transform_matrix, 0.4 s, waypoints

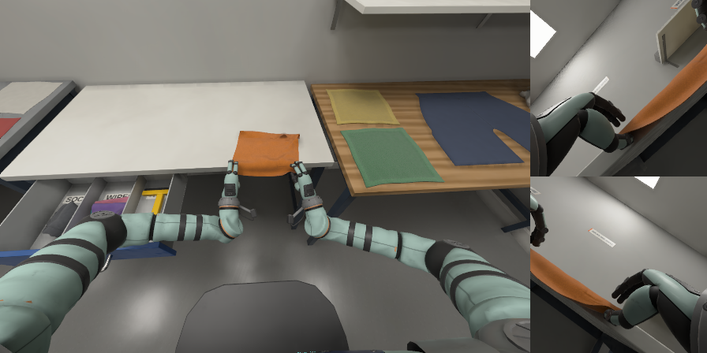R 527 -125 820, 91 28 -31, 32 0 95, 22, tips 13 23 104, 18 56 105, 3 57 105. L 543 75 821, 95 -3 -32, -32 0 -95, 23, tips 13 -22 104, 18 -57 105, 3 -58 106. Base. Head -3 45. Camera 163 -5 1313, 57 -4 -82, -5 -100 1
right matrix: -0.266 0.321 0.909 0.527 0.960 0.001 0.281 -0.125 0.089 0.947 -0.308 0.820; gripper: 0.022; thumb: 0.013 0.023 0.104; index: 0.018 0.056 0.105; middle: 0.003 0.057 0.105
left matrix: -0.026 -0.325 0.945 0.543 -1.000 0.003 -0.027 0.075 0.006 -0.946 -0.325 0.821; gripper: 0.023; thumb: 0.013 -0.022 0.104; index: 0.018 -0.057 0.105; middle: 0.003 -0.058 0.106
base: 0.000 0.000 0.000
head: -0.052 0.787

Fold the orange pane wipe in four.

right matrix: -0.266 0.321 0.909 0.525 0.960 0.001 0.281 -0.125 0.089 0.947 -0.308 0.822; gripper: 0.020; thumb: 0.013 0.024 0.105; middle: 0.003 0.056 0.105
left matrix: -0.026 -0.325 0.945 0.542 -1.000 0.003 -0.027 0.075 0.006 -0.946 -0.325 0.821; gripper: 0.018; thumb: 0.013 -0.024 0.104; index: 0.018 -0.055 0.106; middle: 0.003 -0.055 0.106
